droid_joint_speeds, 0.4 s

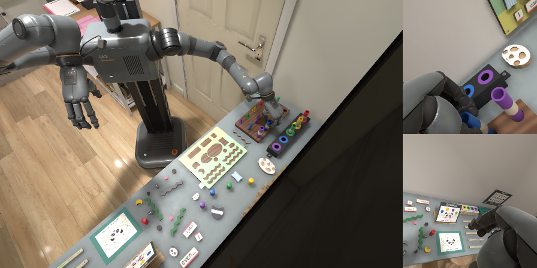R joints 109 52 -58 91 -97 100 -118, 498 2 461, 0 0 -100, 100 0 0, 96, tips 17 -13 122, 29 106 123, 6 107 125, -18 107 121. L joints -32 52 36 107 46 -64 24, 357 677 88, 1 1 -100, -80 -60 -1, 15, tips 17 -30 124, 25 -62 125, 6 -62 125, -13 -40 64. Torso joints 628. Base. Camera 935 311 967, -53 2 -85, 8 100 -3

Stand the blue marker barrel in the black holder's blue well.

[0.00, 0.00, 0.00, 0.00, 0.00, 0.00, 0.00, 0.00, 0.000, 0.000, 0.000, 0.000, 0.000, 0.000, 0.000, 0.000, 0.000, 0.000, 0.000, 0.000, 0.03, 0.12, 0.20, 0.06, 0.11, -0.18, 0.03, 0.99, 0.000, 0.000, 0.000, 0.000, 0.000, 0.000, 0.000, 0.000, 0.000, 0.000, 0.000, -0.006, 0.000, 0.000, 0.000, 0.000]
